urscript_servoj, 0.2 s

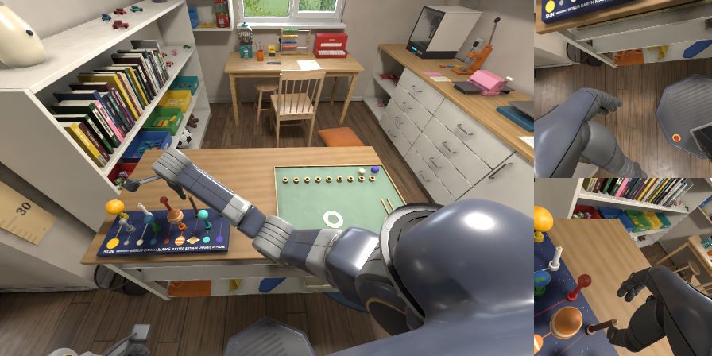R joints -19 47 -17 67 -5 -79 30, 611 40 197, 1 1 -100, 100 8 1, 47, tips 15 16 124, 24 78 126, 6 78 125, -10 40 66, -21 39 59. L joints 10 -25 0 140 0 -110 0, 187 214 136, -52 -9 -85, -84 -14 53, 96, tips 15 12 123, 21 -106 124, 4 -106 125, -13 -107 122, -28 -104 102. Torso joints 649. Base. Head -26 48. Camera 103 -34 728, 60 -30 -74, -45 -90 0
servoj([-0.3269, 0.8278, -0.3032, 1.1642, -0.0845, -1.3817, 0.5174]) # right
rq_move(131) # right
set_thumb([0.015, 0.016, 0.124]) # right
set_index([0.024, 0.078, 0.126]) # right
set_middle([0.006, 0.078, 0.125]) # right
set_ring([-0.010, 0.040, 0.066]) # right
set_little([-0.021, 0.039, 0.059]) # right
servoj([0.1772, -0.4387, 0.0058, 2.4497, 0.0067, -1.9218, -0.0073]) # left
rq_move(0) # left
set_thumb([0.015, 0.012, 0.123]) # left
set_index([0.021, -0.106, 0.124]) # left
set_middle([0.004, -0.106, 0.125]) # left
set_ring([-0.013, -0.107, 0.122]) # left
set_little([-0.028, -0.104, 0.102]) # left
set_torso([0.649])
set_base([0.000, 0.000, 0.0000])
set_head([-0.4615, 0.8375])

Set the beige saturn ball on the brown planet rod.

servoj([-0.2909, 0.7202, -0.2990, 1.3145, -0.1831, -1.4770, 0.6175]) # right
rq_move(97) # right
set_thumb([0.015, 0.010, 0.124]) # right
set_index([0.024, 0.084, 0.126]) # right
set_middle([0.006, 0.084, 0.125]) # right
set_base([0.000, 0.000, -0.0001])
set_head([-0.4600, 0.8365])
